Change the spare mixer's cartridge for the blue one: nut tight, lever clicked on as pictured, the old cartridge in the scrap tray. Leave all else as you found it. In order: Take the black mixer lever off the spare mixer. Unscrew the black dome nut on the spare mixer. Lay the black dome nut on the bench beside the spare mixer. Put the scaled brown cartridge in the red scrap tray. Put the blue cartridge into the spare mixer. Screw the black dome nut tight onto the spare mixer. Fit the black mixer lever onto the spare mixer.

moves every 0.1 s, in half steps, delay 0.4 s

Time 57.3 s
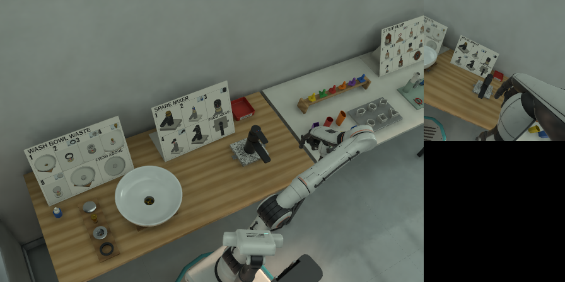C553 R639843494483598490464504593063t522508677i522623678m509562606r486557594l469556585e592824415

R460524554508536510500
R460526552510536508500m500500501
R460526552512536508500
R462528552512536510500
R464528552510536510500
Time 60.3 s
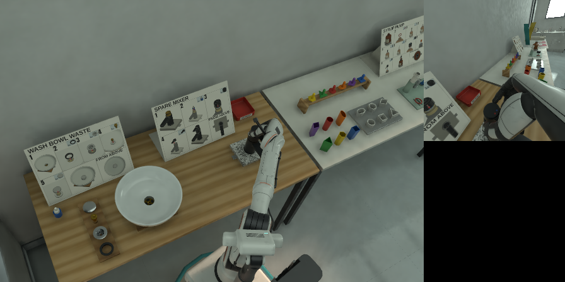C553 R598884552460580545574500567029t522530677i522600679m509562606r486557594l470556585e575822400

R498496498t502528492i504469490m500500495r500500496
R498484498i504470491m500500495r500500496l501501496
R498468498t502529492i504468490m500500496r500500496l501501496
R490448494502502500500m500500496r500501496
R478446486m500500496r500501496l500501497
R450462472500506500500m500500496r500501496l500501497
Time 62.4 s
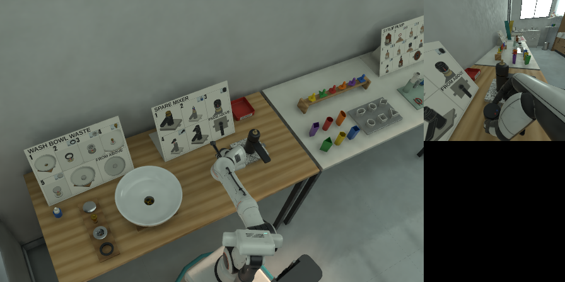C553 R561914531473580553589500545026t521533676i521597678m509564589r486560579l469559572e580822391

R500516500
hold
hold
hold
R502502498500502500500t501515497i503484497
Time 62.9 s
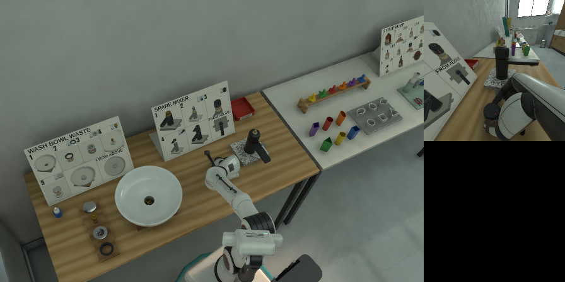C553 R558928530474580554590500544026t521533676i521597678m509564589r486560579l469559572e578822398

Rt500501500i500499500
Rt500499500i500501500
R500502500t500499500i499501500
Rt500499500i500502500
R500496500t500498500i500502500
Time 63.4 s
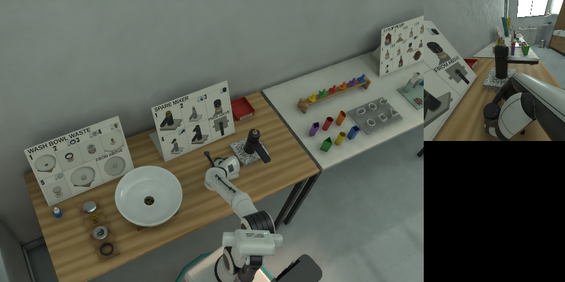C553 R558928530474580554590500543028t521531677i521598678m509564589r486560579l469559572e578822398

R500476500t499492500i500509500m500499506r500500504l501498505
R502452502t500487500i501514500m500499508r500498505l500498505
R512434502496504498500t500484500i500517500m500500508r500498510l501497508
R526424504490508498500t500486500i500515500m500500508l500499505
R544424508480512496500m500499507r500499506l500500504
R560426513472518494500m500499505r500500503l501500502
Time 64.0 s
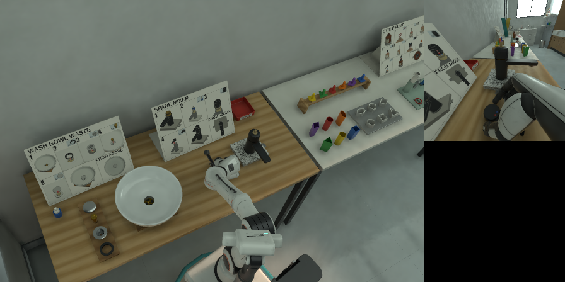C553 R558923530474580554590500543041t521523677i521609678m509563595r486559583l469558576e579822395

R566430513470520494500m500499503r500500503l501500502
R568430511470520494500l501500502
R570430511470520492500l500499502
R570428517470522492500
R568432531468522492500
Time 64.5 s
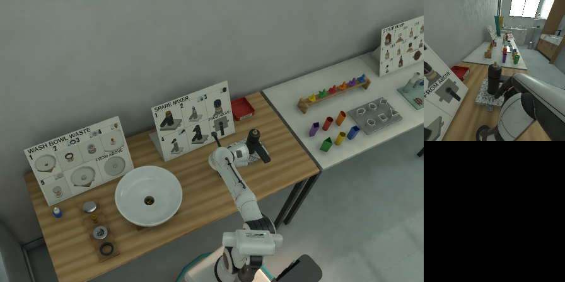C553 R570905531483589543595503532062t521509677i521624678m509562604r486557592l470556582e579822393

R564440545468518492500
R551458560472514492500
R539472572478512494500
R529486572482510494500
R523492564486508494500
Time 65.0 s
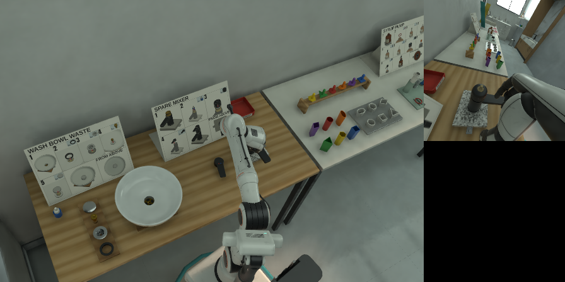C553 R590885537495599516599503512062t521509677i521624678m509561605r486557594l469555584e574823416

R514496540492504496500
R504498514
hold
hold
hold
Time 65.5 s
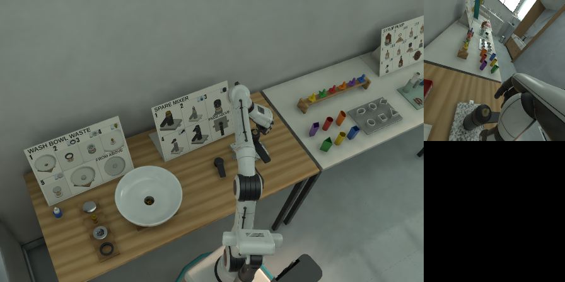C553 R597881553500600499600500504062t521509677i521624678m509561605r486557594l469555584e573833445

hold
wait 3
R500520496t500504500i500496500
R500542496t500510500i500490500
R500548498t500512500i500489500
R500538498t500511500i500488500
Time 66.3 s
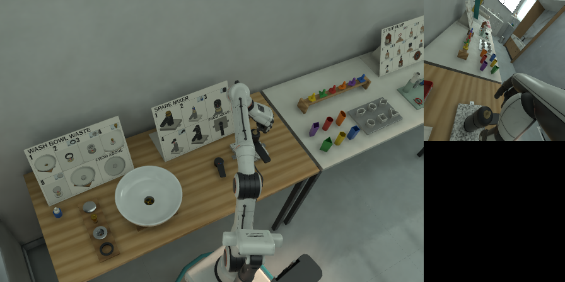C553 R597880553500600500600500504062t521509677i521624678m509561605r486557594l469555584e573833445

R500530496t500510500i500488500
R500520498t500509500i500487500
R500508498t500509500i500494500
Rt500499500i500498500
Rt501509498i502486497m500500498r500500498l501501499
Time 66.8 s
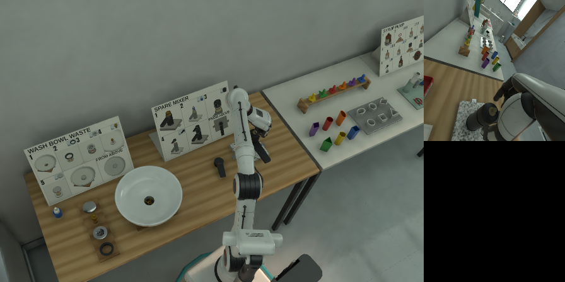C553 R597891553500600500600500504041t521522677i521609678m509561605r486557594l469555584e573832444

R500500498t502523495i504472493m500500495r500500496l501501496
Rt503533491i505464489r500500496
R498498498500496500500m500500495r500500496l501501496
R498498498500466500500t503535491i505463489m500500495r500500496l501501497
R500498498500434500500t502534491m500500496r500500496l501501497
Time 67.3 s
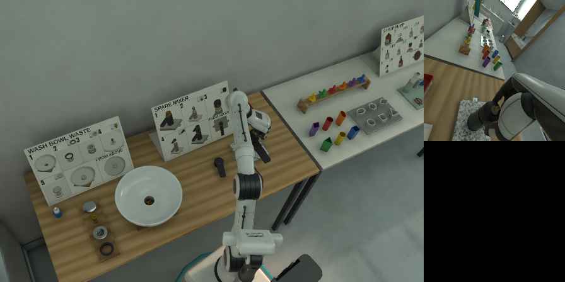C553 R597893553500600500600500504030t522530676i521601678m509561603r486558592l470556583e573832444

R500498498500418502500m500500496r499501496l500501497
R498498500502416502500t498534490m500500496r499501496l500501497
R498498498504416502500i506463488m500500496r500501496l500501497
R498498496504420502500m500501497r500501496l500501497
R500498496502428502500
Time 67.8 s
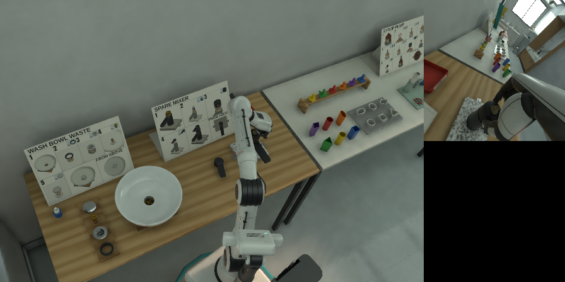C553 R598893553500600498590501543029t525530676i521601678m509562595r486558585l470558577e575827432

R500498496502436502500m500502498r499502498
R500498496502450502500
R500498496502472502500
hold
hold
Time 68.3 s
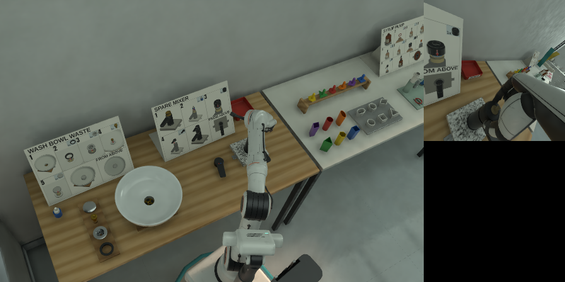C553 R597893553501600499540501592030t521531676i521601678m509563590r486559580l469559573e578823419

R500498498t502531492i505466490r500501499
R500498498500500502500t501514498i502484497
Rt500499500i499500500r500499500
R500498498i499501500r500499500
Rt500499500i500501500
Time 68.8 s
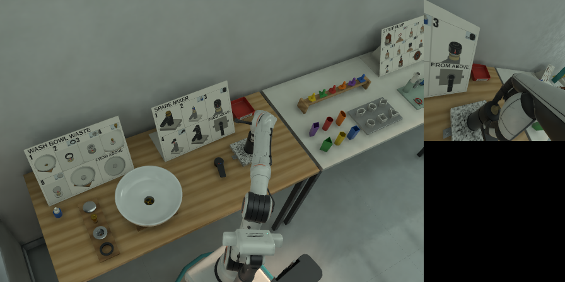C553 R597893553501600500528500596030t521530676i522601678m509564589r486560580l469559573e578823418

R496498496t500499500i500501500
R472500482t500497500i500503500
R448502466t500495500i500506500m500498507r500500505l501497503
R444500456i501502499m500499508r500499505l501496505
R458502452t500498500i501494499m500500509r500498510l501498507
R482502446i500489499m500500508l500499505
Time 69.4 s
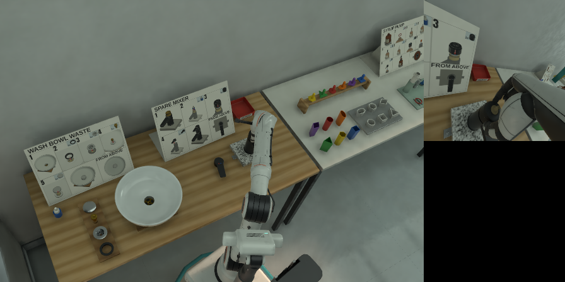C553 R597893553500600500528500596034t521528676i521604678m509564589r486560580l469559573e578823417

R505500442i499488499m499499507r500499506
R526498446i498492499r500500503l500500502
R544498460i497497500m500500502r500500503l501500503
R554500480i497501500
R558502501i497504501l501500502
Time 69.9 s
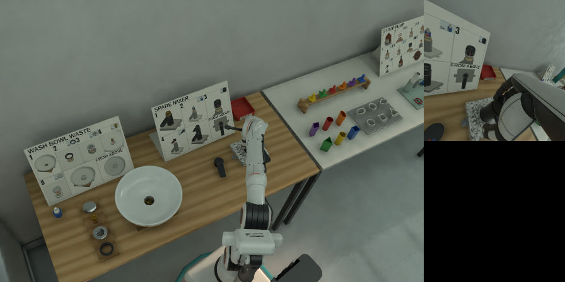C553 R586893541500600501527499596041t521523676i524611678m509562602r486557591l469555581e576822403

R552504520i498507501
R540504538i499508501
R518504552i500509501
R498502556i500510501
R472502552i501508500
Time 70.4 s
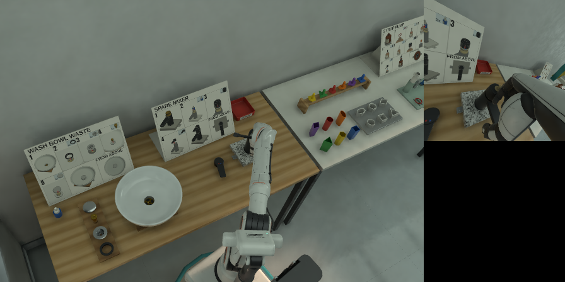C553 R598892535500600501527499596037t521524676i521602677m509562605r486557594l470555584e576822401

R454502540i502502500
R446500518i503497500
R444498498i503493500
R448498476i502490500
R460500460i501487500
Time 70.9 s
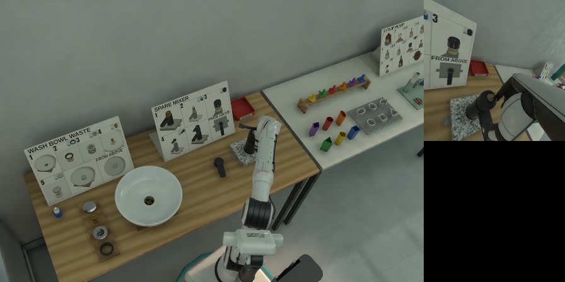C553 R599893548500600499528500596044t521524676i519617678m509562605r486557594l470555584e578822414

R482498446i500485499
R503500440i499485499
R526498448
R542498460
R552502480i498503500
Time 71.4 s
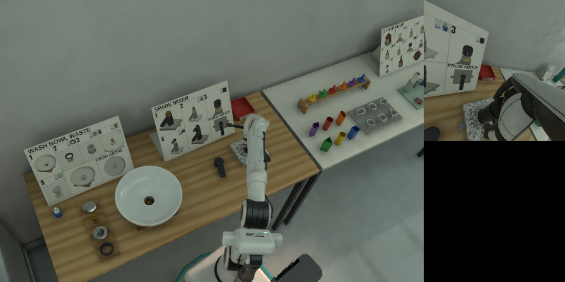C553 R587893545500600500527500596045t521523676i523618678m509562605r486557594l470555584e576822409

R556504500i498505500
R552504520i498508501
R540506538i498510501
R520506552i499512501
R497504558i499512501
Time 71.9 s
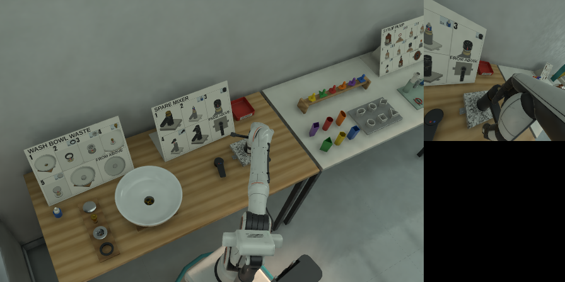C553 R595892534500600501527499596035t521523676i522599677m509562605r486557594l470555584e575822399

R472502552i501510501
R454500538
R446500518i503497500
R444500498i503493500
R450500476i502490500
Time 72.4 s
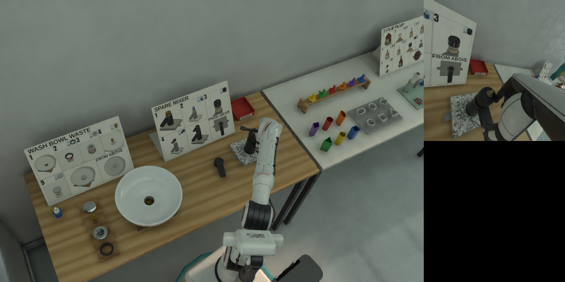C553 R601893545500600500528500596043t521524676i519614678m509562605r486557594l470555584e578822412

R460500460i501488500
R480498446i500485499
R503500440i499485499
R526498448i498491499
R542498460i498498500
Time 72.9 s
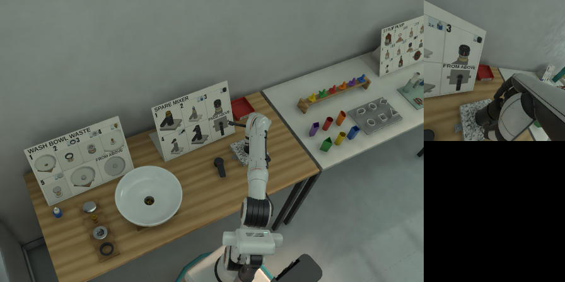C553 R588893546500600500528500596046t521523676i523620678m509562605r486557594l470555584e576822409

R554500480i498503500
R558504501i498506501
R552504522i498509501
R540506540i498511501
R518508552i499512501
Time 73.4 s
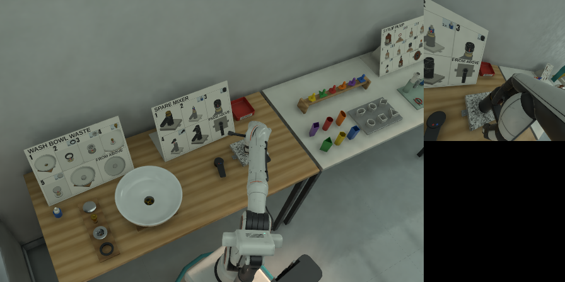C553 R592892534500600501527499596036t521523676i523600677m509562605r486557594l470555584e575822398

R498506556i500513501
R472502552i501509500
R456500538i502502500
R446500518i503497500
R444500498i502493500
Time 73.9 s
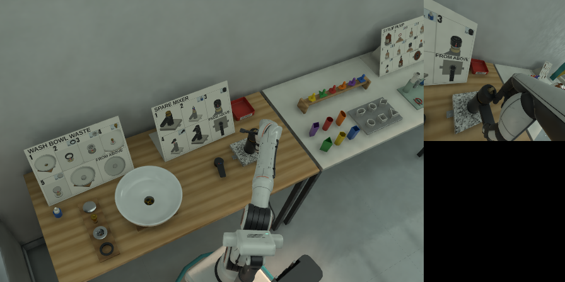C553 R603892542500600500528500596040t521524676i519609678m509562605r486557594l470555584e578822410

R448498476i502490500
R460498460i501488500
R482500446i500485499
R505500442i499486499
R526498448i498492499
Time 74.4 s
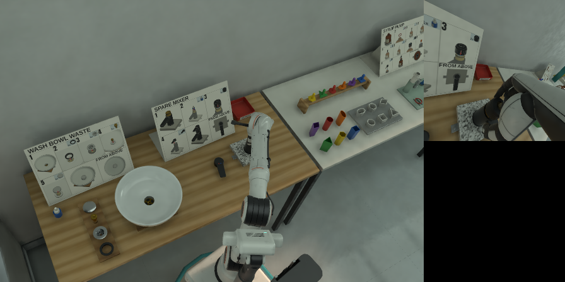C553 R590892548500600500528500596046t521523676i521620678m509562605r486557594l470555584e577822411

R542498460
R554502480i497503500
R558502501i497506501
R552504522i498510501
R540504540i498513501
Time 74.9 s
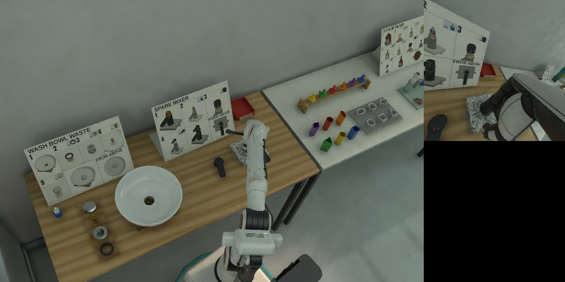C553 R589892535500600501527499596036t521523676i523600677m509562605r486557594l470555584e576822398

R520506552i499514501
R497506558i500513501
R472504552i501509501
R462502542
R476500532i502496500
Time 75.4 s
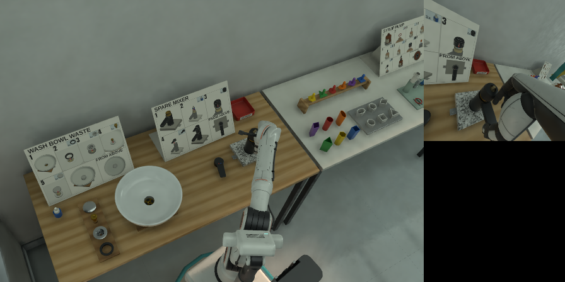C553 R602892539500600501528499596037t521524676i520603677m509562605r486557594l470555584e577822406

R496498528i502494500
R504498518i501495500
R502500506i500496500
Ri500497500
hold
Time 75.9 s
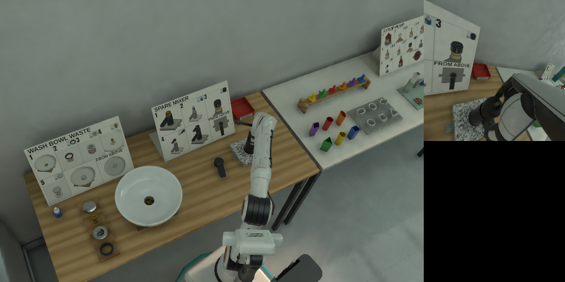C553 R597892551500600499528501596043t521523676i521614678m509562605r486557594l470555584e578823417

Rt500502500i500497500
R500500498t500508500i500492500
Rt500507500
Rt501509499i501491499m500500499r500500498l500500499
Rt502520496i502480495m500500496r500500496l500501497
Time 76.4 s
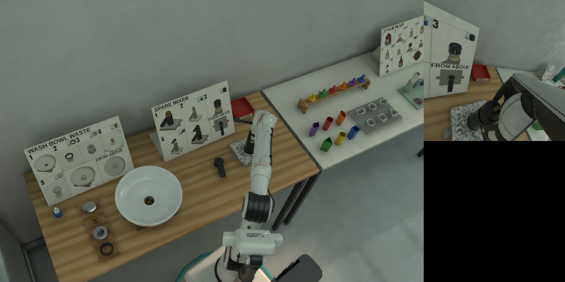C553 R597892553500600500528500596040t521524676i521609678m509562605r486557594l470555584e578823418

Rt503533492i504468491m500500495r500500496l501501496
R500498500500498500500t502535491i504466490m500500495r500500496l501501496
R500496500500484500500t502536490i504465490m500500496r500500496l501501497
R500492498500470500500m500500496r500500496l501501497
R500492498500458500500m500500496r500501496l500501497
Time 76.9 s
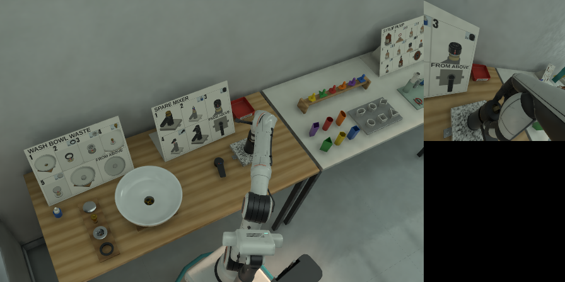C553 R597893553500600500528500596030t522530676i522602678m509562601r486557591l470556581e578823418

R500496498500450502500m500500496r500501496l500501497
R502500498500444502500m500500496r499501496l500501497
R502498500500444502500m500500496r499501496l500501497
R500498500502462502500
Ri506464489m500502498r500502498
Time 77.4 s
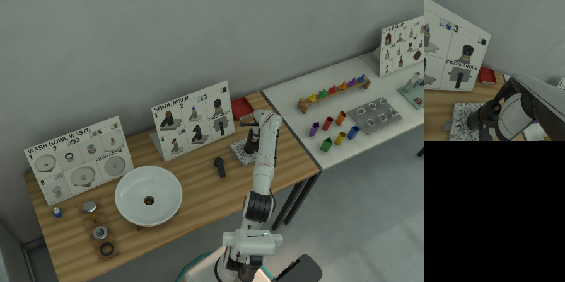C553 R597892553501600499497501600029t522531676i520602678m509562594r486558584l470558576e580823420

R500498498500498502500
hold
Rm500500499r499502499
hold
R500486498
